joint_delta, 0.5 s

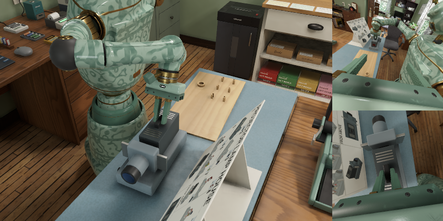R joints 127 56 -113 106 -140 124 89, 516 -378 142, 3 -41 -91, -100 -7 0, 16. L joints 22 108 7 125 -17 68 -92, 369 194 356, -1 -95 -30, -100 0 3, 110. Torso joints 215. Base. Camera 896 -990 737, -40 68 -62, 87 50 -1

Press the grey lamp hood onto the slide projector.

R504501501499501504498554 L499499499501500499500500 B500500500
